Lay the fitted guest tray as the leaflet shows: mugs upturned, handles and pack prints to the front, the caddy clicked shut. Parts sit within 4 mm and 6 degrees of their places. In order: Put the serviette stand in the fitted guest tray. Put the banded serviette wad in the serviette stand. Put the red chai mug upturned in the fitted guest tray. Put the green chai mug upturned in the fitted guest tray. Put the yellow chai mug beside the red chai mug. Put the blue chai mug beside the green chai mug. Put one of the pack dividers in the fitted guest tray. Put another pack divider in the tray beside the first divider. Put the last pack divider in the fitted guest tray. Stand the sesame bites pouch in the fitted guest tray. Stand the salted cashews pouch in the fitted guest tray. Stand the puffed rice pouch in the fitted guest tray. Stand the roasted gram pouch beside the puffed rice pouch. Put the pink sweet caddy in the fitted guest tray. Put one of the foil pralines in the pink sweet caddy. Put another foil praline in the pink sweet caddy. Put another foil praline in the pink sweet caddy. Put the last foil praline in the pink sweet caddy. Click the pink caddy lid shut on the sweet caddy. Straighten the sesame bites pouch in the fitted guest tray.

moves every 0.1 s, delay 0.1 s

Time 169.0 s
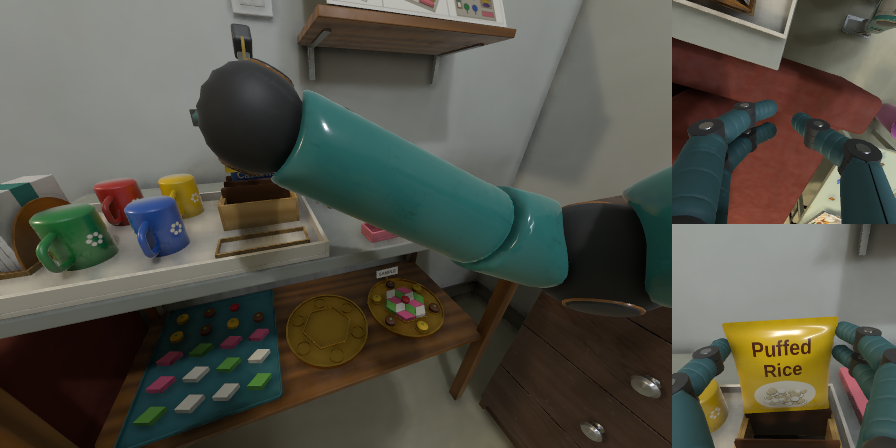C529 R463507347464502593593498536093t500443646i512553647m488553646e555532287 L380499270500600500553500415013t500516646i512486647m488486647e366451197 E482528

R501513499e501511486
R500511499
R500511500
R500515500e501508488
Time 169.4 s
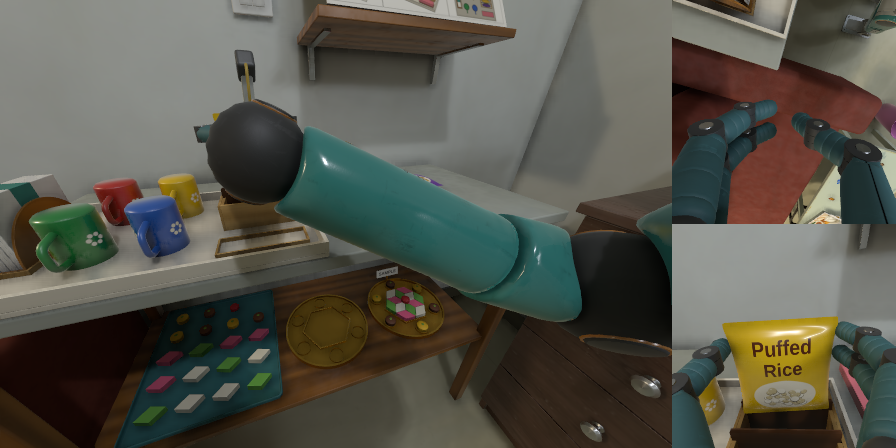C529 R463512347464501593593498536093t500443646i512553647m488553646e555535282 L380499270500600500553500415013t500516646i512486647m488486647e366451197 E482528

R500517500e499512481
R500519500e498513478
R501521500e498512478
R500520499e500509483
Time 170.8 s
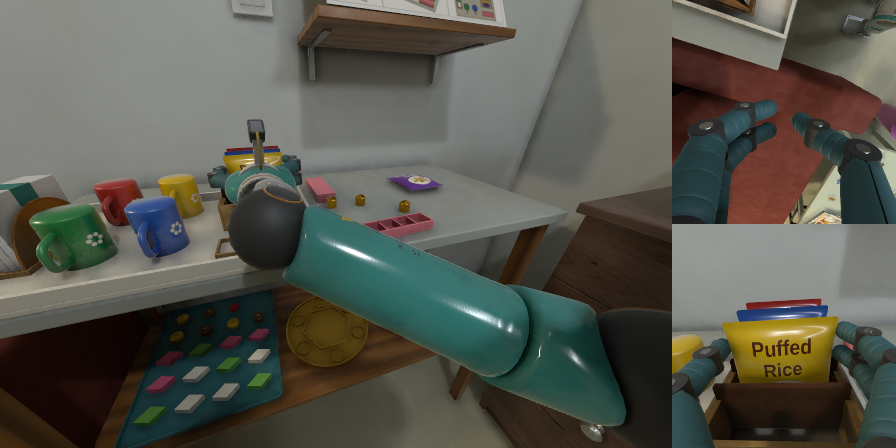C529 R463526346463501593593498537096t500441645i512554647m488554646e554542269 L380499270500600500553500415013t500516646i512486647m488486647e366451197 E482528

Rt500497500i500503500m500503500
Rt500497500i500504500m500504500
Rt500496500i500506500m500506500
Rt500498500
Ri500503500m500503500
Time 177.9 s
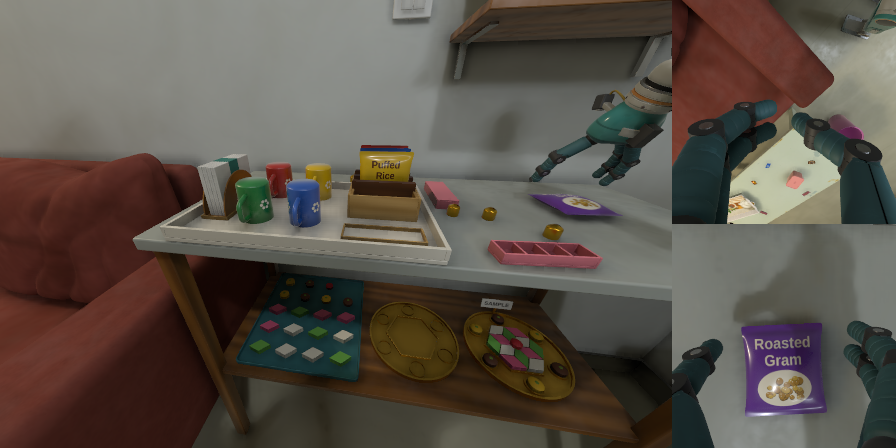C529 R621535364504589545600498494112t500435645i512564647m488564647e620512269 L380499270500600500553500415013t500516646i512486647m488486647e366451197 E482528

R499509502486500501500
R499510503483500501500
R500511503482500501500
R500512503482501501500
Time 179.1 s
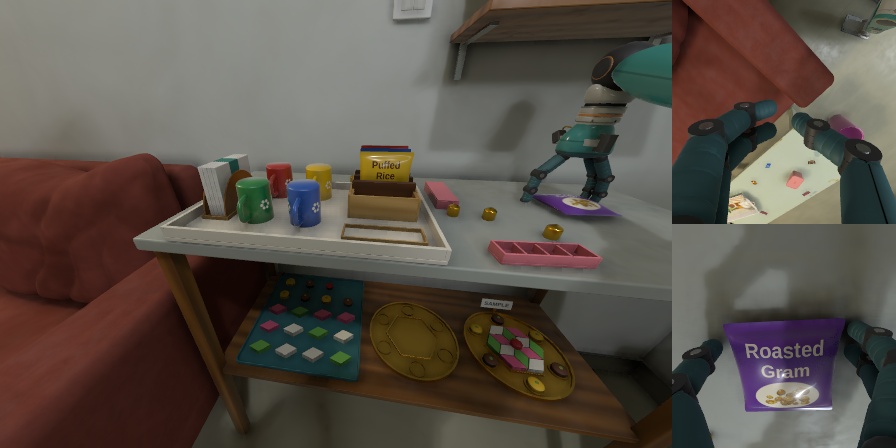C529 R621546365499600499600501495113t500435645i512564646m488564647e610499292 L380499270500600500553500415013t500516646i512486647m488486647e366451197 E482528

R500500500500500498500t500507500i500495500m500496500
R500497500500500496500m500495500
R501497500500500497500i500495500m500495500
Ri500495500m500495500
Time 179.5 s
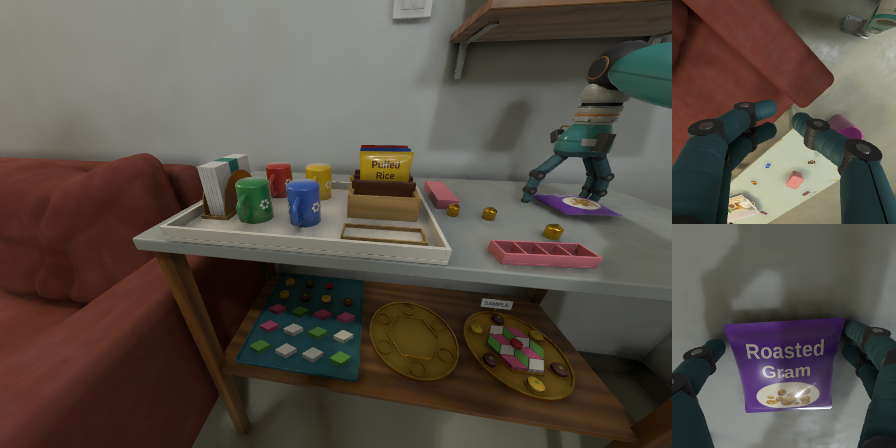C529 R620546365503600499600497495103t500440645i512560646m488560646e610499291 L380499270500600500553500415013t500516646i512486647m488486647e366451197 E482528

Ri500495500m500495500
Rt500501500i500495500m500495500
Rt500499500i500494500m500494500
Ri500499500m500499500
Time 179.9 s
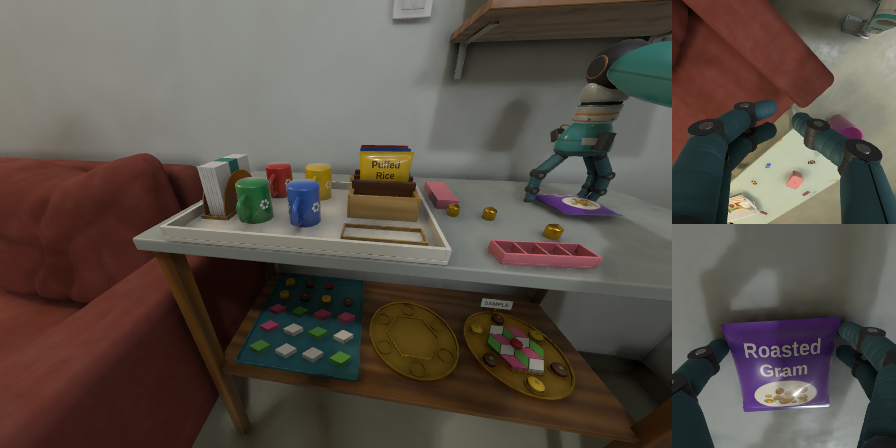C529 R621546365503600499600497495098t500440645i512555646m488555646e610499292 L380499270500600500553500415013t500516646i512486647m488486647e366451197 E482528

Rt500507501i500496501m500496501
Rt500514501i500493501m500493501
Rt500517501i500489501m500489501
Ri500488501m500488501
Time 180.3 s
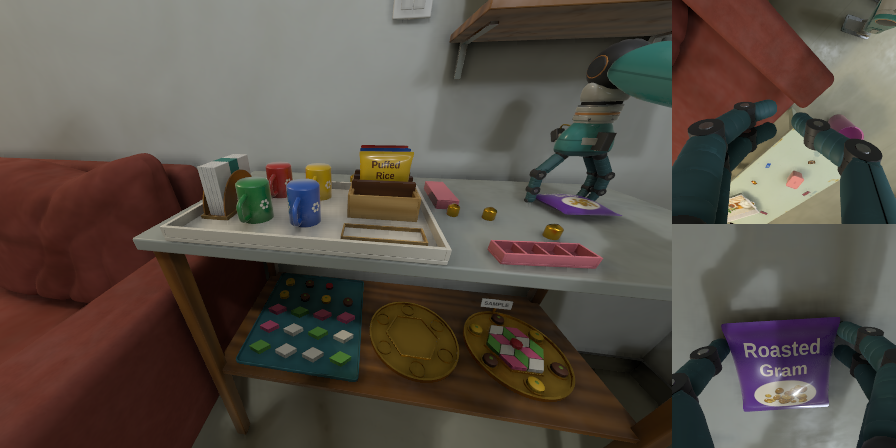C529 R621546365503600499600497495094t500443646i512554647m488554647e610499292 L380499270500600500553500415013t500516646i512486647m488486647e366451197 E482528

Rt500516500i500486500m500486500
R499498500
R499492500
R500485500501500501500
R500487500507499500500
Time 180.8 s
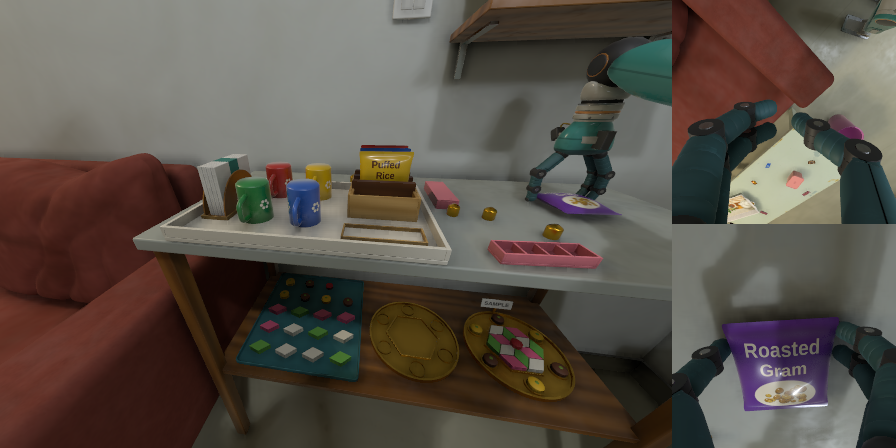C529 R620543365503600499600497495093t500443645i512553647m488553647e610498291 L380499270500600500553500415013t500516646i512486647m488486647e366451197 E482528

R500492499514499499500
R500495497516500500500
R500495498514500500500
R500498499508500500500
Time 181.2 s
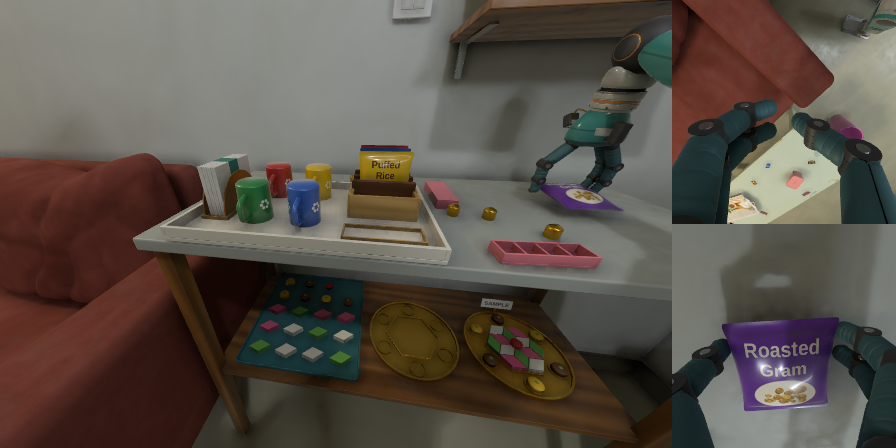C529 R620540365503598518600498495093t500443645i512553647m488553647e616504281 L380499270500600500553500415013t500516646i512486647m488486647e366451197 E482528

R500500500503500500500
hold
hold
R495482496510500499500
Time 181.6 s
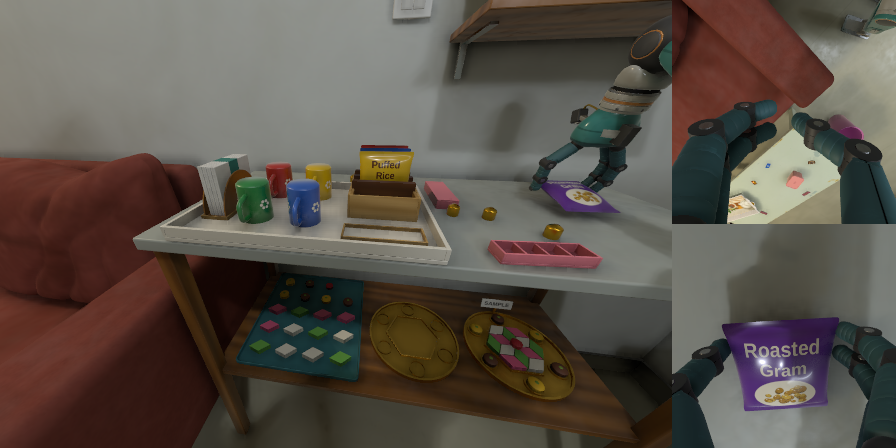C529 R620539365503597523600498495093t500443645i512553647m488553647e617505279 L380499270500600500553500415013t500516646i512486647m488486647e366451197 E482528

R489465492520501498500
R481459488525502497500e512517464
R473461489527501497500
R466463490528501498500
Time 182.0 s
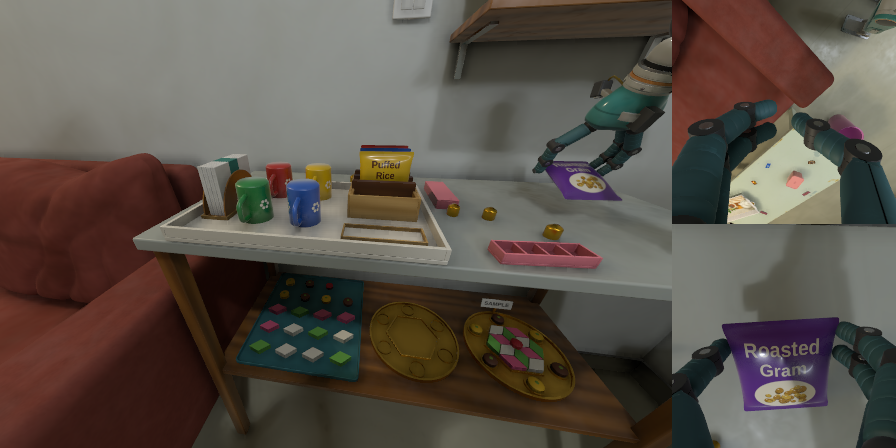C529 R614525362507586551600496492093t500443645i512553647m488553647e621512266 L380499270500600500553500415013t500516646i512486647m488486647e366451197 E482528

R462466491529501498500
R459471492528501498500
R456474492528500498500
R453477492529500498500
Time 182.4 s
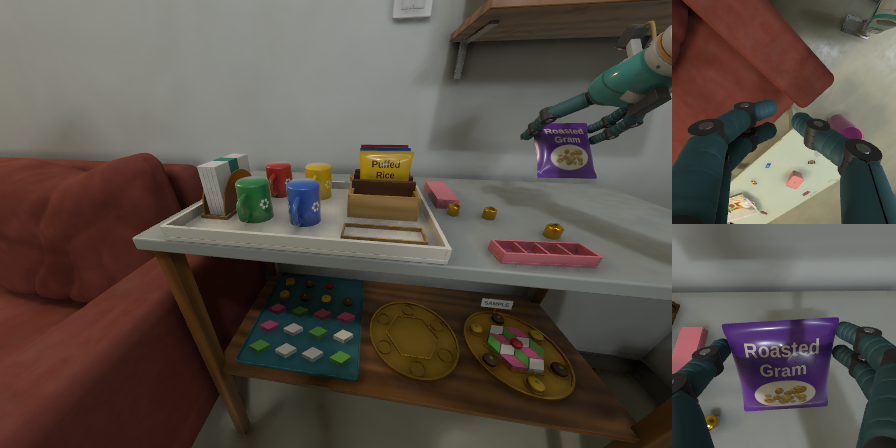C529 R597510359510557582599498489093t500443645i512553647m488553647e614525256 L380499270500600500553500415013t500516646i512486647m488486647e366451197 E482528

R452480491528501498500e468533481
R450483491527501498500e462532483
R450485492525500497500e455531483
R449487492522500498500e451528486
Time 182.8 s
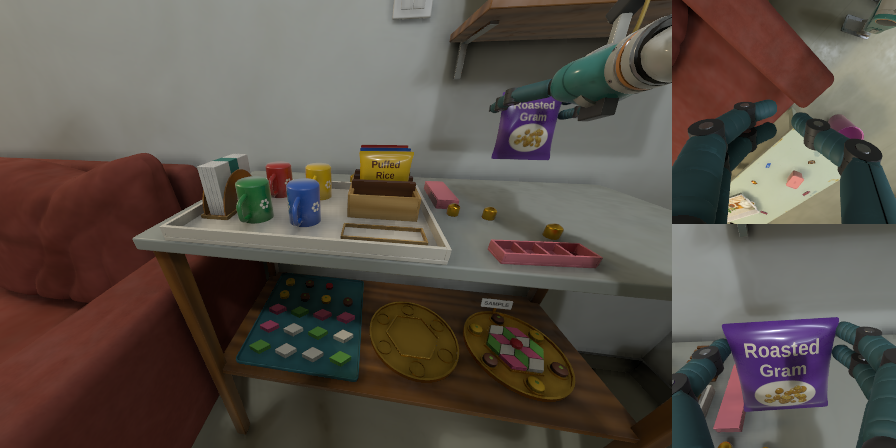C529 R576501355512519597599500487093t500443645i512553647m488553647e598539248 L380499270500600500553500415013t500516646i512486647m488486647e366451197 E482528

R448488491519500498500e449523489
R448490491511500499500e451517498
R448492491e454511507
R447496491499499500500e455507509
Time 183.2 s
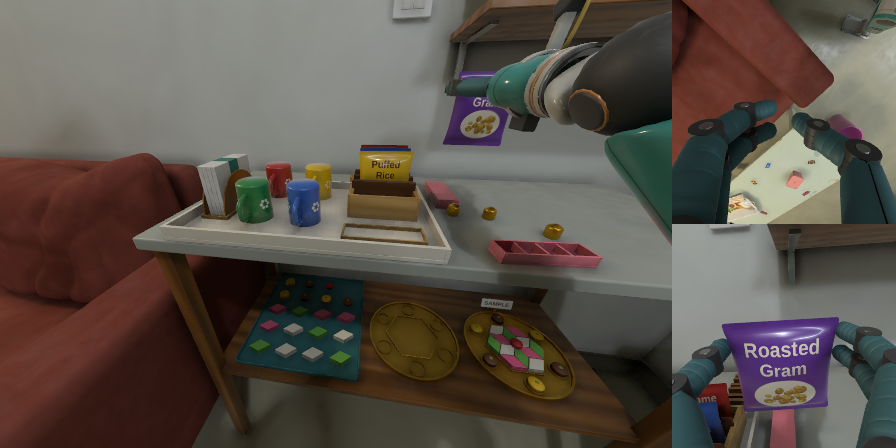C529 R552495351512496599599501488093t500443645i512553647m488553647e576547247 L380499270500600500553500415013t500516646i512486647m488486647e366451197 E482528

R447502491497499500500e455505506
R448508490496499500500e459503501
R451515491496499499500e465502495
R462523494495498499500e477502489
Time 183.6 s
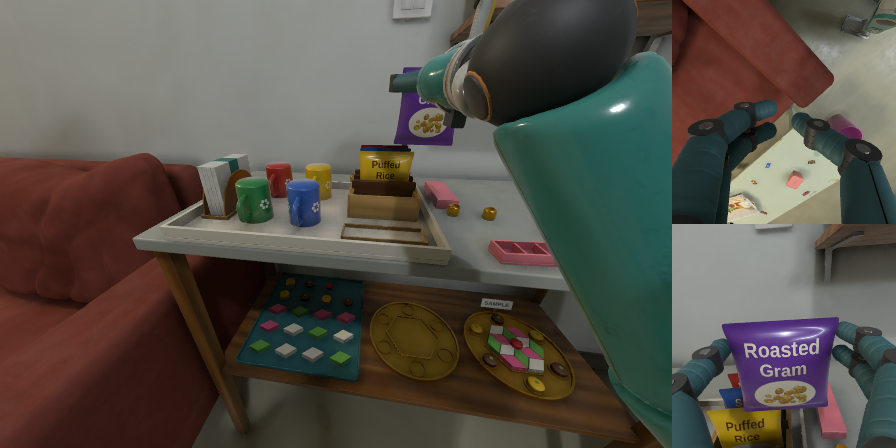C529 R529496346511500599599500489093t500443645i512553647m488553647e558549248 L380499270500600500553500415013t500516646i512486647m488486647e366451197 E482528

R475528497495498500500e490501487
R488520499497499500500e497501491
R496507500e500500497
R500501500e501500500
